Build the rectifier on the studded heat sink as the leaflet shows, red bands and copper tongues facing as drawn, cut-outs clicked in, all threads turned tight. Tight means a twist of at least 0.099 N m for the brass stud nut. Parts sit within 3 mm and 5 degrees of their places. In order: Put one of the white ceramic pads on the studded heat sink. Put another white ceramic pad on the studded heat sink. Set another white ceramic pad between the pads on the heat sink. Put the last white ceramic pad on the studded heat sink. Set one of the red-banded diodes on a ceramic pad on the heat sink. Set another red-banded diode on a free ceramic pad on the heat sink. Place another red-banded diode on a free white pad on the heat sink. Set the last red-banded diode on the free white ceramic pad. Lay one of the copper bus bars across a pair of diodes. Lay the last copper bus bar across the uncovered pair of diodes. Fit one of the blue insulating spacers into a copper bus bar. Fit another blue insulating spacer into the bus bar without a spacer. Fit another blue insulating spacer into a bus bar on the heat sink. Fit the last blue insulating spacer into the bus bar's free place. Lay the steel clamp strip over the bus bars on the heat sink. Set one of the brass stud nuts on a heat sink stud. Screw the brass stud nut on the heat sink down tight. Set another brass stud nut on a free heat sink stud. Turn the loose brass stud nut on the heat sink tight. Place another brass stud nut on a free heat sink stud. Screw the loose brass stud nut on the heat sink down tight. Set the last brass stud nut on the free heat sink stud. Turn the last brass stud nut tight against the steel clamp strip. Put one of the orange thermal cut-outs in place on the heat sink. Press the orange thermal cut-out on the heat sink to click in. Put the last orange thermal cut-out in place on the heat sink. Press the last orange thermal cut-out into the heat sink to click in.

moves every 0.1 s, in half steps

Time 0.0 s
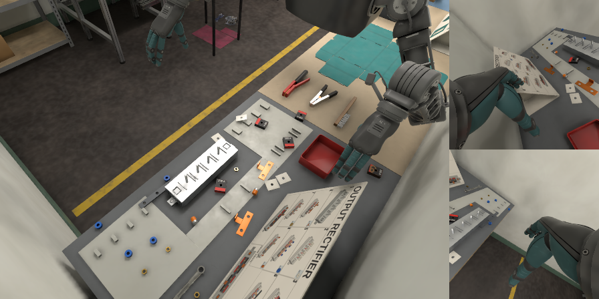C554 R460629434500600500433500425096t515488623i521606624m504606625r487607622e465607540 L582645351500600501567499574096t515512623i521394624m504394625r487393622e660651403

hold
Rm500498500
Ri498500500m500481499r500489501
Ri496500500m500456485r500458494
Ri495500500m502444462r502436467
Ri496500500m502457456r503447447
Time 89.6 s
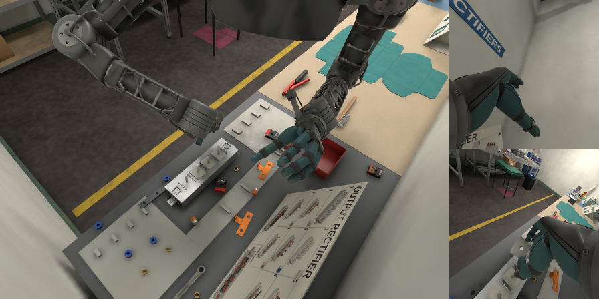C554 R486666385489599505542500591025t516519607i517573608m506545563r489542556e412600403 L521604320418515445473574561096t515512623i521394624m504394625r487393622e600640433

R475472452500560500500
R475472450500560500500
R477472451500560500500
R475472452500562500500
R475472452500562500500
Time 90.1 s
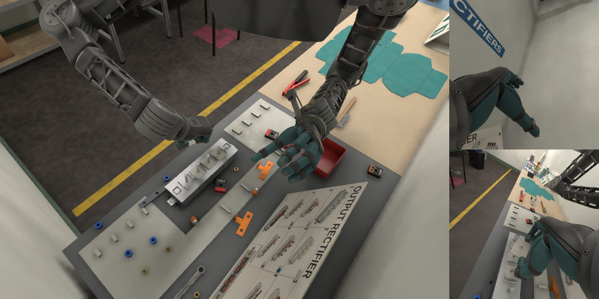C554 R479659372493599511585500553025t516519607i517573608m506545563r489542556e404595412 L521604320418515445472574561096t515512623i521394624m504394625r487393622e600640433

R475472450500560498500
R475472450498560498500e479478530
R473484450500560500500e481480530
R473506448500560500500e486490527
R479534459500562500500
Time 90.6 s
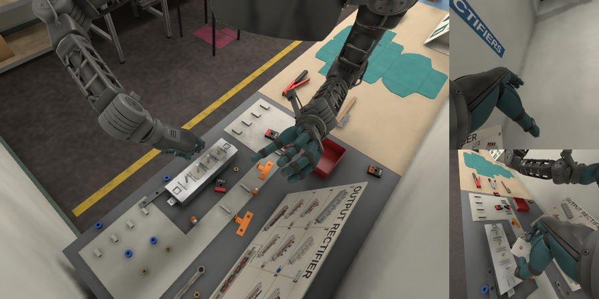C554 R473656358500599513600500499025t516519607i517573608m506545563r489542556e399591420 L521604320418515445473574561096t515512623i521394624m504394625r487393622e600640433

R488556478498560500500
R495570493498556500500
R498574500498552500500
R500566500498544500500
R500552502500534498500
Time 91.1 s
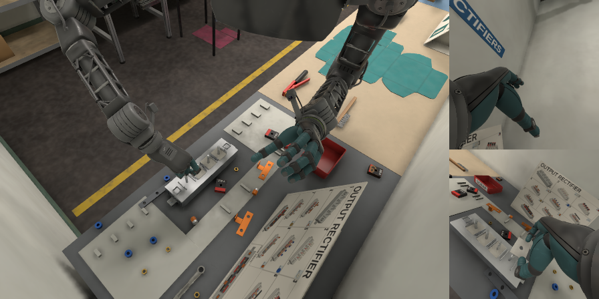C554 R472673356506599511588500453025t516519607i517573608m506545563r489542556e398595428 L521604320418515445473574561096t515512623i521394624m504394625r487393622e600640433

R500538502500524498500
R500526502498514500500
R500518500
R500514500
R500508500500500500500
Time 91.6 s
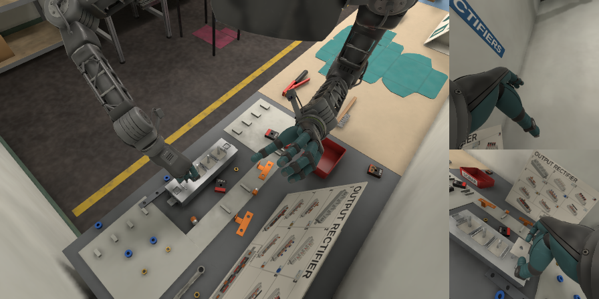C554 R472679356507599510584500446025t516519607i517573608m506545563r489542556e399597430 L521604320418515445472574561096t515512623i521394624m504394625r487393622e600640433

R500504500
hold
hold
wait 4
R498510500500504500500
R498520500500508500500
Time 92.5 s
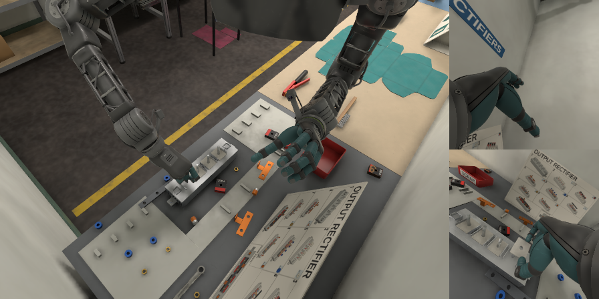C554 R472681356507599510583500444025t516519607i517573608m506545563r489542556e399598430 L521604320418515445472574561096t515512623i521394624m504394625r487393622e600640433

R500520502
R500516500
R500516500
R500518500
R500526500e505506491
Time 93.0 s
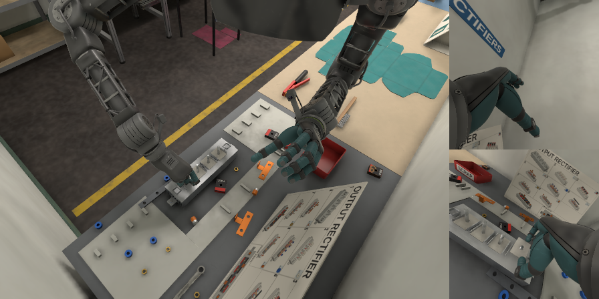C554 R472686356507599510582500442025t516519607i517573608m506545563r489542556e400600430 L521604320418515445472574561096t515512623i521394624m504394625r487393622e600640433

R500534500
R498534498
R500532500
R500524500
R500514500t499503498i500496499
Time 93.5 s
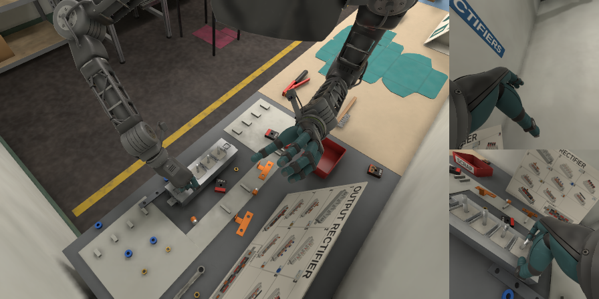C554 R472694356507599510582500443025t516519607i517573608m506545563r489542556e402603428 L521604320418515445472574561096t515512623i521394624m504394625r487393622e600640433

R500506500t500501500i500499500
Rt500499500i500501500
Rt499496501i500503500
Rt499494503i500505500
Rt499497501i499505501m500499504r500499504
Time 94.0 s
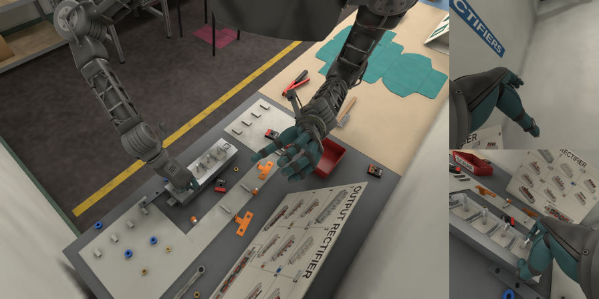C554 R472694356507599510582500443030t516515608i517577608m506545563r489542556e402603428 L521604320418515445472574561096t515512623i521394624m504394625r487393622e600640433

Rm500500506r500499505
R498502500m500499506r500499505
Rt500499500
hold
hold
R500484502t499497502i499502502m500500502r500499502
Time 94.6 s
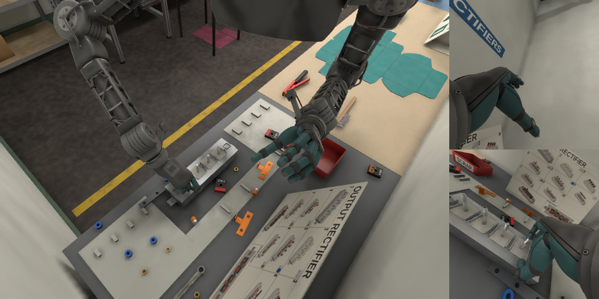C554 R472694356507599510582500443031t516515608i516579609m506543569r489541561e402603428 L521604320418515445472574561096t515512623i521394624m504394625r487393622e600640433

R500466502500502500500m500500503r501499503
R500440500500504500500m500500504r501499504
R507424503500506500500t500500499
R534424518500512500500t500501500
R565438537502518500500m500500501
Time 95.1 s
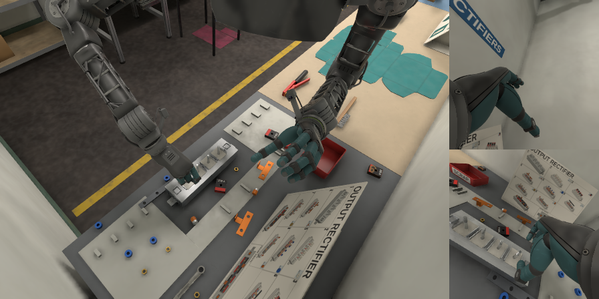C554 R474679358507599509578500438034t515513609i515581611m506543574r490540566e398597431 L521604320418515445472574561096t515512623i521394624m504394625r487393622e600640433

R592474551502524500500
R603508557500526500500
R608524560500528498500
R608526558500532498500
R605524557500534500500
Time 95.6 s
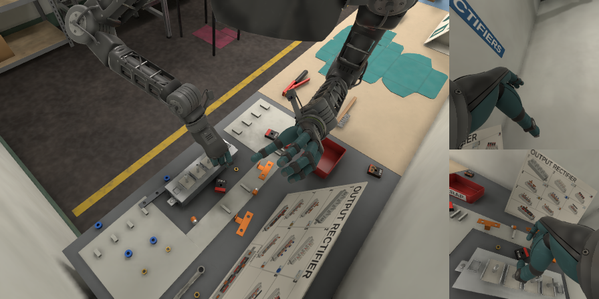C554 R501679373510599508561500421033t515514610i515581611m506543574r490540566e406612436 L521604320418515445472574561096t515512623i521394624m504394625r487393622e600640433

R607524556500532500500
R605524557498532500500
R605526557498532500500e600580537
R606526558500532500500e606570538
R605526557500532502500e613560541
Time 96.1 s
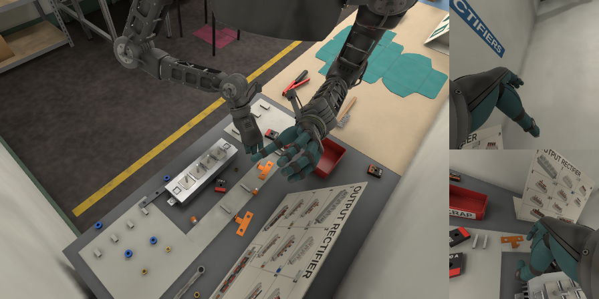C554 R530685388512599505534500406033t515514610i515581611m506543574r490540566e431634445 L521604320418515445472574561096t515512623i521394624m504394625r487393622e600640433

R606524558498530502500e617550544
R606524558498528500500e615538543
R599522554498524500500
R585520546500518500500
R565522535500512500500
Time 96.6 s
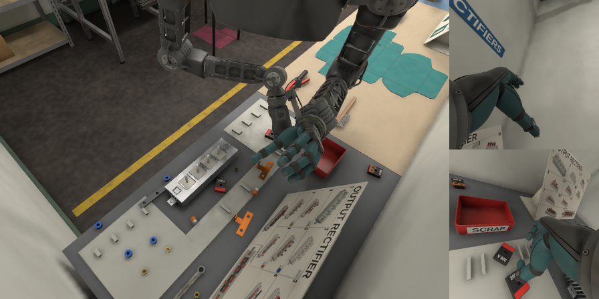C554 R557691403512599501510500401033t515514610i515581611m506543574r490540566e461644456 L521604320418515445472574561096t515512623i521394624m504394625r487393622e600640433

R541526523500508500500
R520524511500506500500
R507520503
R500514500
R498510500
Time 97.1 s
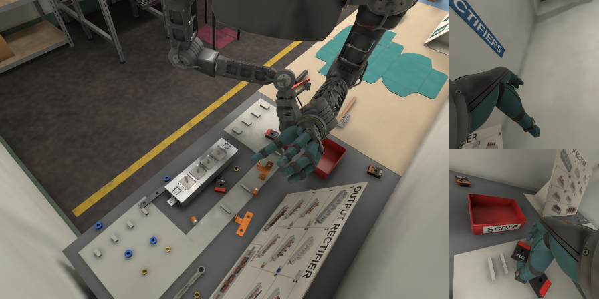C554 R563696406512599501506500400033t515514610i515581611m506543574r490540566e468644458 L521604320418515445472574561096t515512623i521394624m504394625r487393622e600640433

R498508500
hold
hold
hold
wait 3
R502504498
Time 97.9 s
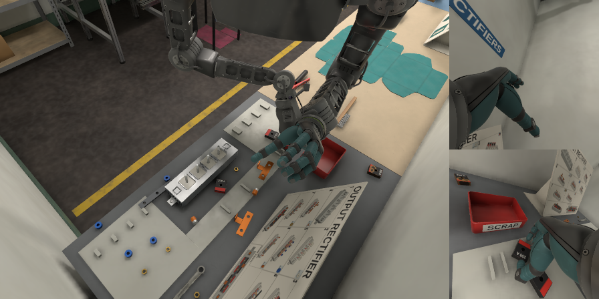C554 R563697406512599501506500400033t515514610i515581611m506543574r490540566e467644458 L521604320418515445472574561096t515512623i521394624m504394625r487393622e600640433

R501510496500502500500
R501516496
R502518498
R500516498
R500512498e501500492
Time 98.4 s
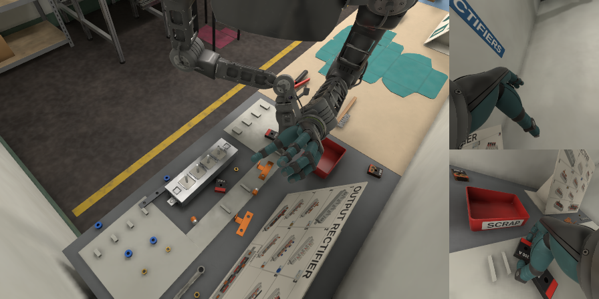C554 R563701405512599501505500400033t515514610i515581611m506543574r490540566e468644457 L521604320418515445472574561096t515512623i521394624m504394625r487393622e600640433

Re499500492
hold
hold
Rt501504497i501495497
hold
hold
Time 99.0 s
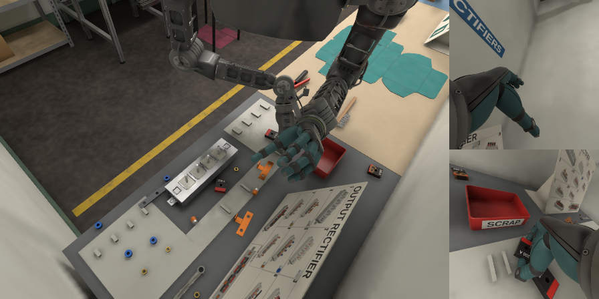C554 R563702405512599501505500400028t516517607i516576608m506543574r490540566e468644456 L521604320418515445473574561096t515512623i521394624m504394625r487393622e600640433

Rt501503499i501497499
Rt501505500i501495500
Ri501495500
Rt500502499i500498499
Rt500505498i500495497m500500498r500501498
Rt500509497i501492496m500500497r500500497
Ri502491497m500500497
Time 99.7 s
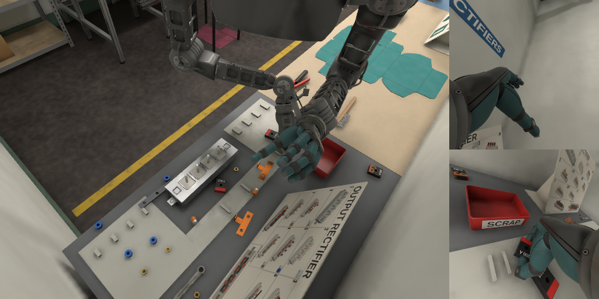C554 R563702405512599501505500400024t516520606i516574607m506543572r490540564e468644456 L521604320418515445472574561096t515512623i521394624m504394625r487393622e600640433

Rt501510498i501491498m500500497r500500497
Rm500500497r500500497
Rm500500497
Rm500500497r500500497
hold
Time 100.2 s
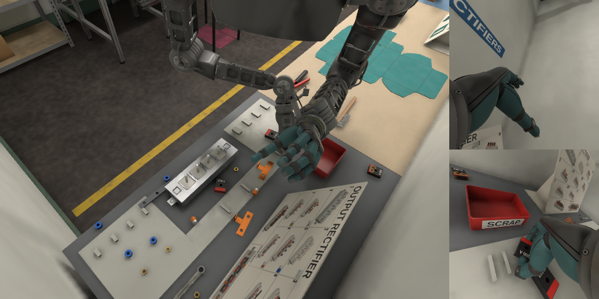C554 R563702405512599501505500400024t516520607i516574608m506543568r490540559e468644456 L521604320418515445472574561096t515512623i521394624m504394625r487393622e600640433

R500498500m500500497r500501497
R500490500
R498480500m500500497
R491468497500498500500m500501498r499501499
R478460490500494500500
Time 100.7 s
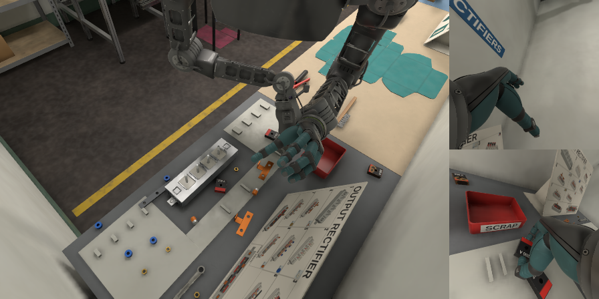C554 R562697404512599501506500400024t516520607i516574608m506544564r490542557e467644457 L521604320418515445473574561096t515512623i521394624m504394625r487393622e600640433

R451462474500488500500
R422468463500482500500m500501499r500501499e414492475
R400470453500476500500e390482465
R394468450500472500500e382470462
R392468450500468500500e379456460
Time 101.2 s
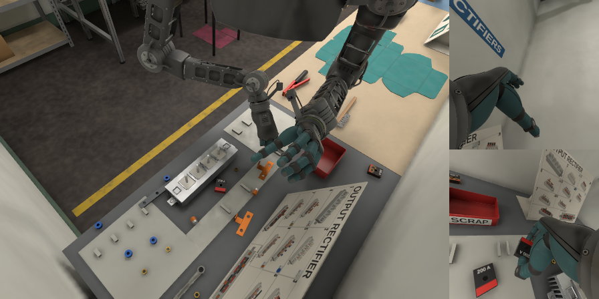C554 R539688394512599503526500404025t516520607i516574608m506545563r490543556e444640450 L521604320418515445472574561096t515512623i521394624m504394625r487393622e600640433

R391468448500468500500e379444458
R391468448500468500500e385432457
R394468450500466500500e389420461
R394468450500466500500e398408463
R394468450500468500500
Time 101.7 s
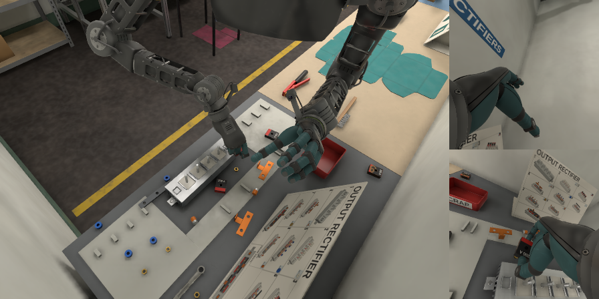C554 R509680380510599506555500417025t516520607i516574608m506545563r490543556e413621440 L521604320418515445472574561096t515512623i521394624m504394625r487393622e600640433

R392468450502470500500
R394470450502470500500
R402474452500476500500
R416484460500480500500
R443508476502486500500
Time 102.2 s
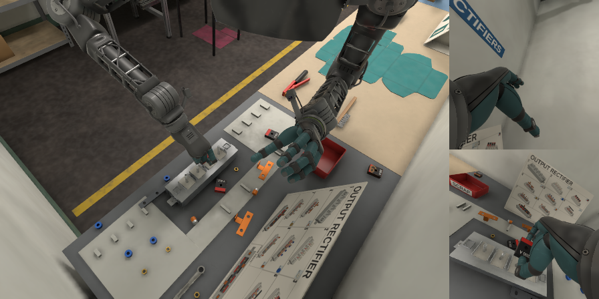C554 R484674368508599508573500431025t516520607i516574608m506545563r490543556e398597436 L521604320418515445472574561096t515512623i521394624m504394625r487393622e600640433

R469528487502490500500
R491530495
R500520500500498500500
R500514502
R500512502
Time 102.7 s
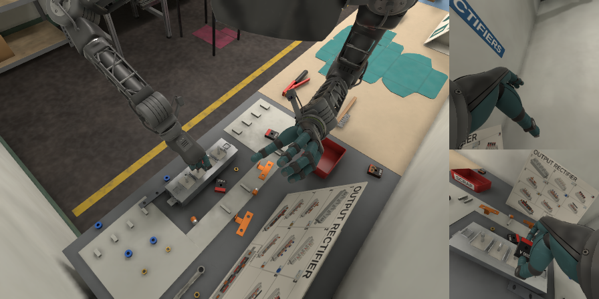C554 R481680367508599509575500434025t516520607i516574608m506545563r490543556e398597435 L521604320418515445472574561096t515512623i521394624m504394625r487393622e600640433

R500508500
hold
hold
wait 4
R500504502500498500500
R499508504
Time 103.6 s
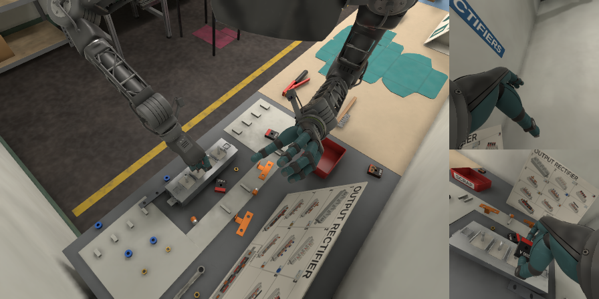C554 R481681367508599509575500434025t516520607i516574608m506545563r490543556e398598435 L521604320418515445472574561096t515512623i521394624m504394625r487393622e600640433

R498510502
R500512500
R502514500
R500516500
R500524500
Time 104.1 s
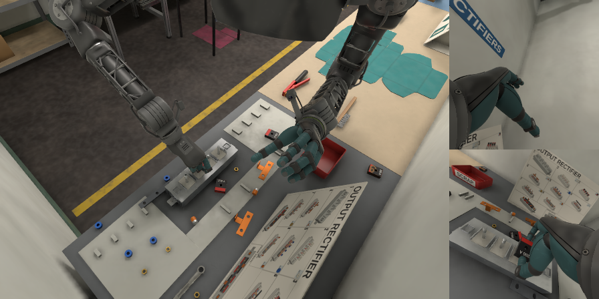C554 R481684368508599509576500435025t516520607i516574608m506545563r490543556e399599434 L521604320418515445472574561096t515512623i521394624m504394625r487393622e600640433

R500532500
R500534500
R500528500
R500520500
R500514500t500507498i501493498
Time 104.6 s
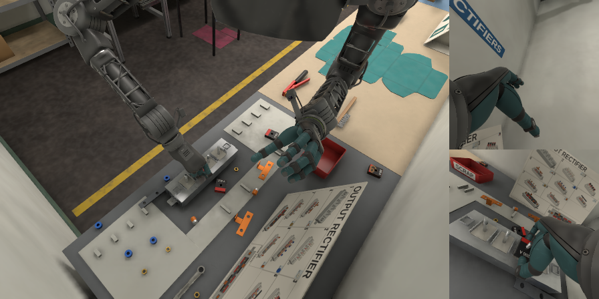C554 R481692368508599509576500435025t516520607i516574608m506545563r490543556e401603433 L521604320418515445472574561096t515512623i521394624m504394625r487393622e600640433

R498508500t500502499i500497499
Rt500499500i500501500
R500500500t499497501i500503500
Rt499495503i499505501
Rt499494504i499506503m500499505r500498504
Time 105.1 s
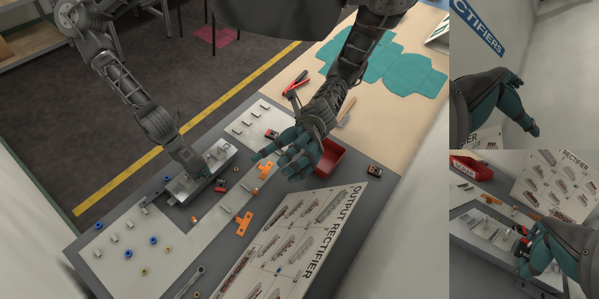C554 R481693368508599509576500435029t516517608i516577608m506545563r490543556e401603433 L521604320418515445472574561096t515512623i521394624m504394625r487393622e600640433

Rt500496502i499504503m500499506r500497506
Rm500500506r500498508
Rm500500506
Ri500499500m500499505r500500504
Rm500499504
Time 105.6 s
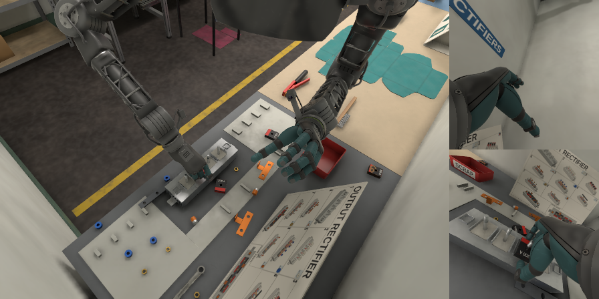C554 R481693368508599509576500435034t516513610i515581611m506544572r490540564e401603433 L521604320418515445472574561096t515512623i521394624m504394625r487393622e600640433

Rr500500502
Rm500500501
R500496500
R500482500
R500464500
R500438502
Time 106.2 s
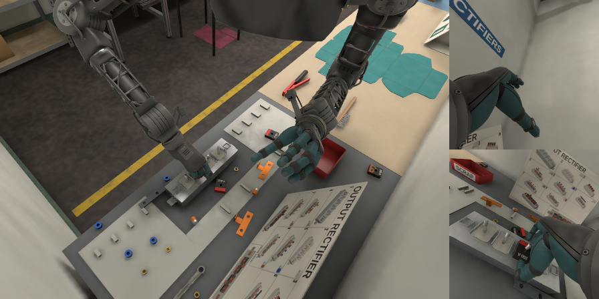C554 R481689368508599509576500435034t516513610i515580611m506543574r490540566e400601434 L521604320418515445472574561096t515512623i521394624m504394625r487393622e600640433

R509420506500498500500
R537428526500494500500
R570452549500492500500e502504498
R593490565500492500500
R602518571500492500500
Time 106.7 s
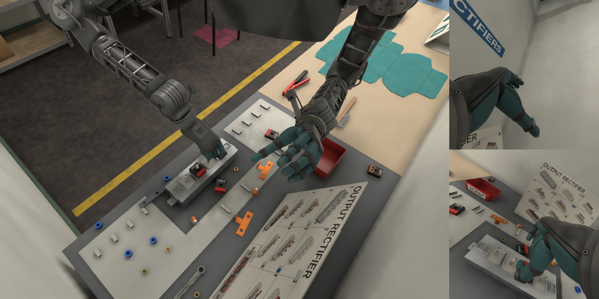C554 R494675377507599509579500438034t516513610i515580611m506543574r490540566e399601435 L521604320418515445472574561096t515512623i521394624m504394625r487393622e600640433

R606532573502490500500
R604536573502490500500
R604536571500490500500
R602534573500490500500
R602534573500490498500
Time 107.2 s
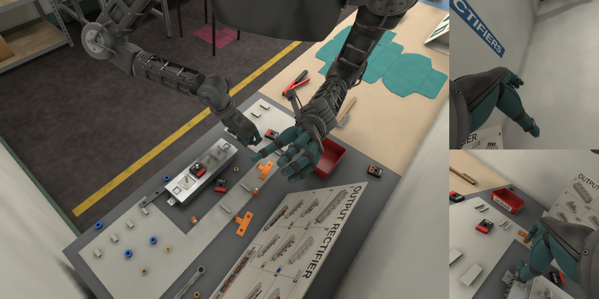C554 R522684396506599510584501446034t516513610i515580611m506543574r490540566e414621434 L521604320418515445472574561096t515512623i521394624m504394625r487393622e600640433

R602534571500492498500
R595532566500492500500e575556509
R586528560500494500500e568546508
R563528544500496500500
R540528532500496500500
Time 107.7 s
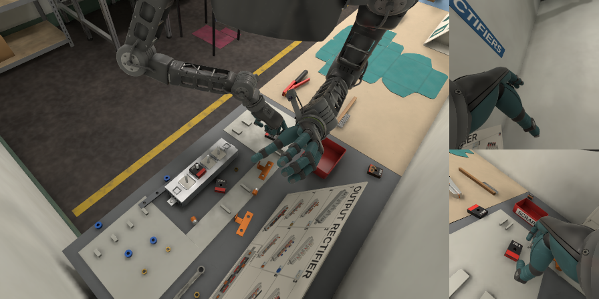C554 R545692413506599511587500451034t516513610i515580611m506543574r490540566e432635437 L521604320418515445473574561096t515512623i521394624m504394625r487393622e600640433

R519524517
R507518503
R500516500
R500512500
hold
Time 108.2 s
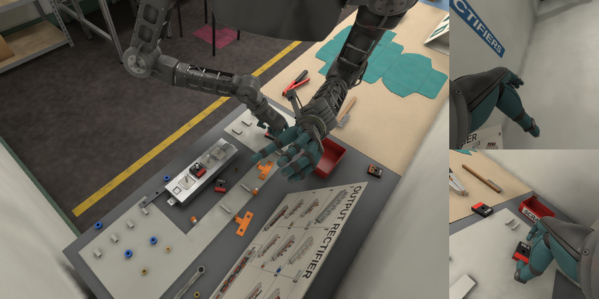C554 R548697415506599511588500452034t516513610i515580611m506543574r490540566e435636438 L521604320418515445472574561096t515512623i521394624m504394625r487393622e600640433

R500502498
hold
hold
hold
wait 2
R500504500
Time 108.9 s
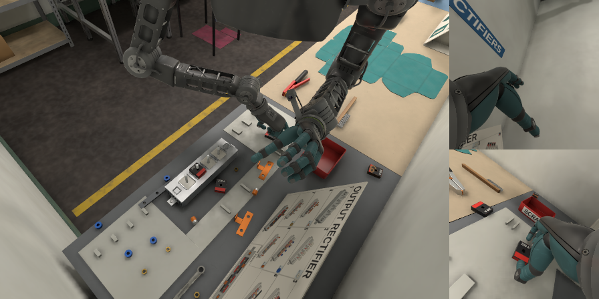C554 R548697415506599511588500452034t516513610i515580611m506543574r490540566e435636438 L521604320418515445472574561096t515512623i521394624m504394625r487393622e600640433

R500510498500502500500
R500516498
R500520498500502500500
R500518498
R500512498
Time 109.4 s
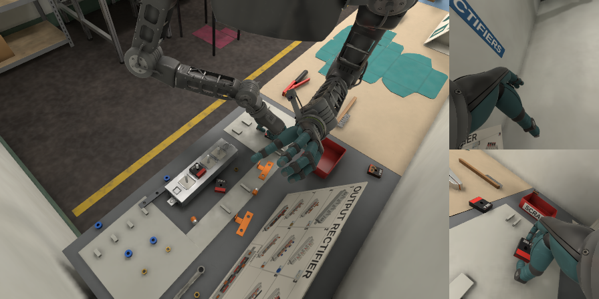C554 R548702414506599511587500451034t516513610i515580611m506543574r490540566e436637439 L521604320418515445472574561096t515512623i521394624m504394625r487393622e600640433

hold
R500502500
Rt500505497i501495497
hold
Rt501505497
Rt501503499i501497499
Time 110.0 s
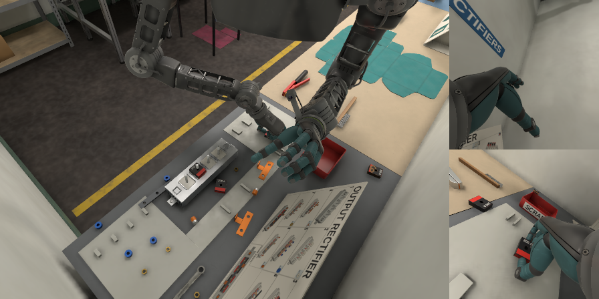C554 R548702414506599511587500451027t516518607i516576608m506543574r490540566e436637439 L521604320418515445472574561096t515512623i521394624m504394625r487393622e600640433

Rt501505500i501495500
Rt500501500i500498500
Rt500505499i500495498m500500498r500500498
Rt500508498i501492497m500500497r500500497
Rt500510497i501491496m500500497
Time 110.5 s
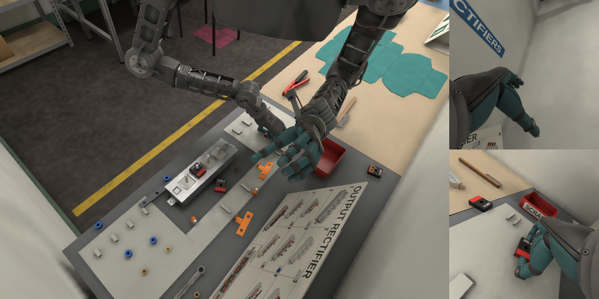C554 R548702414506599511587500451024t516519607i516574607m506543572r490540564e436637439 L521604320418515445472574561096t515512623i521394624m504394625r487393622e600640433

Ri502491497m500500497r500500497
Rt501510498m500500497r500500497
Rm500500497
Ri501490497m500500497r500500497
R500498500
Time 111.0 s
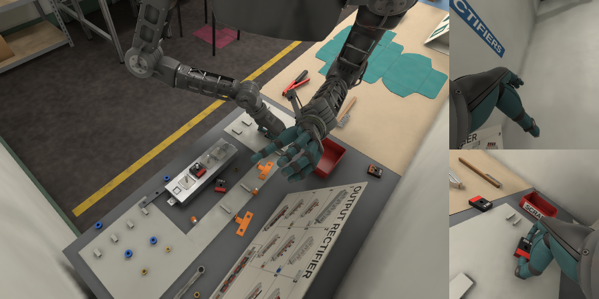C554 R548702414506599511587500451024t516520607i517574607m506544567r490540560e436637439 L521604320418515445472574561096t515512623i521394624m504394625r487393622e600640433

R500490500m500500497r500501497
R498478498
R491466494500502500500m500500497r500501498
R477456486500504500500
R450456468500504500500m500501498r500501498
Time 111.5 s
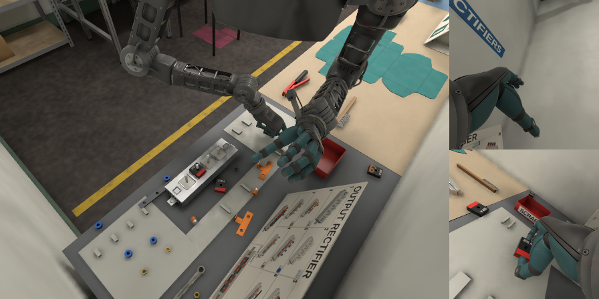C554 R545694412506599510586500449024t516520607i517574607m506544564r490542557e433635439 L521604320418515445473574561096t515512623i521394624m504394625r487393622e600640433

R424460450500506500500
R406460437500508500500e422444483
R397458435500510500500e418434486
R395458433500510500500
R395458435500510500500
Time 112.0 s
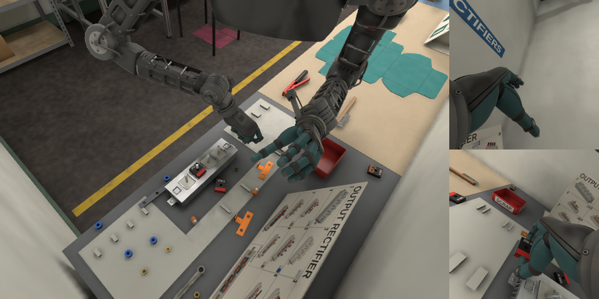C554 R518683395507599510582500442024t516520607i517574607m506545563r490542556e413620436 L521604320418515445472574561096t515512623i521394624m504394625r487393622e600640433

R397456433500512500500
R397458433500512500500
R403462436500510500500
R413470444500506500500
R436496461500504500500
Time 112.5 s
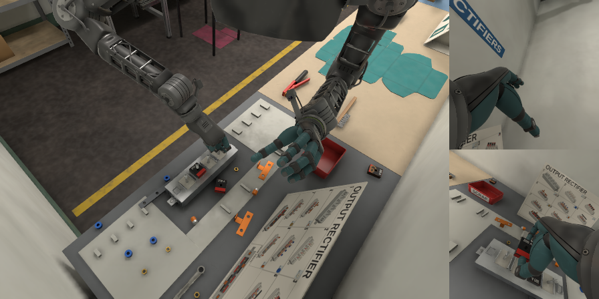C554 R493674379508599509577500436024t516520607i517574607m506545563r490542556e399601438 L521604320418515445472574561096t515512623i521394624m504394625r487393622e600640433

R461522474500504500500
R484528489
R497522496
R500516500
R500514502
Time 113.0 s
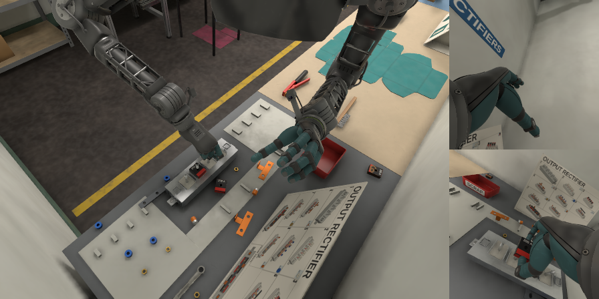C554 R490680377508599509576500435024t516520607i517574607m506545563r490542556e399600438 L521604320418515445472574561096t515512623i521394624m504394625r487393622e600640433

hold
hold
hold
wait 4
R500506498500502500500
R498510498
